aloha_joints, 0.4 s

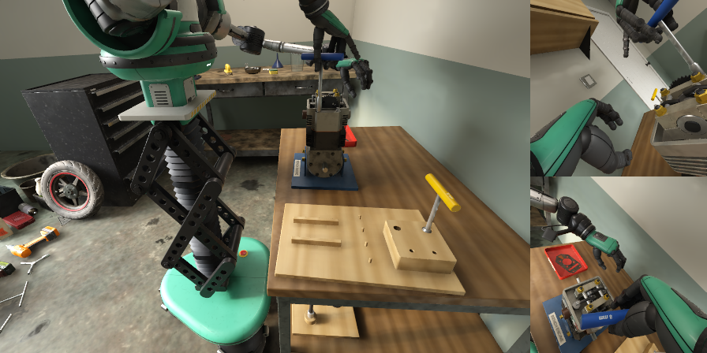R joints 109 34 -101 117 76 -59 65, 414 34 1142, -10 9 -99, 89 45 -5, 12, tips 10 25 127, 22 61 128, 5 45 115, -10 46 113, -34 116 93. L joints 52 57 -63 87 142 -35 -82, 550 153 1044, 30 -51 -81, -37 72 -59, 42, tips 15 -18 124, 21 -75 125, 4 -76 125, -9 -41 57, -21 -41 52. Torso joints 375. Base. Camera 316 -740 1242, -10 85 -51, 100 8 -6
[0.902, 1.000, -1.094, 1.521, 2.482, -0.616, -1.423, 0.44, 0.015, -0.018, 0.124, 0.021, -0.075, 0.125, 0.004, -0.076, 0.125, -0.009, -0.041, 0.057, -0.021, -0.041, 0.052, 1.902, 0.595, -1.760, 2.036, 1.319, -1.033, 1.141, 0.13, 0.010, 0.025, 0.127, 0.022, 0.061, 0.128, 0.005, 0.045, 0.115, -0.010, 0.046, 0.113, -0.034, 0.116, 0.093, 0.375, 0.000, 0.000, 0.000]

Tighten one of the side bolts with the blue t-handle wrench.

[0.903, 1.000, -1.095, 1.522, 2.481, -0.615, -1.421, 0.44, 0.015, -0.018, 0.124, 0.021, -0.075, 0.125, 0.003, -0.076, 0.125, -0.009, -0.041, 0.057, -0.021, -0.040, 0.052, 1.923, 0.575, -1.775, 2.054, 1.270, -1.094, 1.324, 0.00, 0.018, 0.035, 0.126, 0.022, 0.060, 0.128, 0.005, 0.041, 0.113, -0.010, 0.038, 0.109, -0.034, 0.115, 0.094, 0.375, 0.000, 0.000, 0.000]
